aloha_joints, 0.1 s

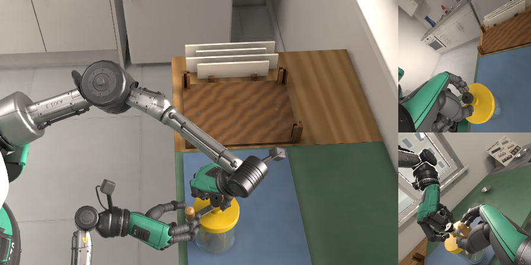R joints 42 4 -71 113 -41 -93 145, 485 119 177, 77 57 -29, 59 -81 -2, 34, tips 15 23 124, 24 71 125, 6 72 125, -10 40 66, -21 39 60. L joints 122 12 -122 64 114 -112 166, 548 149 183, 0 -2 -100, 58 -82 1, 36, tips 15 -21 124, 24 -71 126, 7 -73 125, -10 -40 66, -21 -39 59. Torso joints 194. Base. Camera 469 -512 1146, 4 67 -74, 100 -7 -1
[2.133, 0.208, -2.129, 1.114, 1.993, -1.961, 2.904, 0.37, 0.015, -0.021, 0.124, 0.024, -0.071, 0.126, 0.007, -0.073, 0.125, -0.010, -0.040, 0.066, -0.021, -0.039, 0.059, 0.734, 0.066, -1.244, 1.965, -0.724, -1.624, 2.527, 0.35, 0.015, 0.023, 0.124, 0.024, 0.071, 0.125, 0.006, 0.072, 0.125, -0.010, 0.040, 0.066, -0.021, 0.039, 0.060, 0.194, 0.000, 0.000, 0.000]

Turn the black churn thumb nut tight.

[2.132, 0.209, -2.130, 1.113, 1.988, -1.960, 2.897, 0.28, 0.015, -0.025, 0.124, 0.024, -0.064, 0.126, 0.007, -0.068, 0.125, -0.010, -0.040, 0.066, -0.021, -0.039, 0.059, 0.734, 0.066, -1.244, 1.965, -0.724, -1.624, 2.527, 0.36, 0.015, 0.023, 0.124, 0.024, 0.072, 0.125, 0.006, 0.072, 0.125, -0.010, 0.040, 0.066, -0.021, 0.039, 0.060, 0.194, 0.000, 0.000, 0.000]
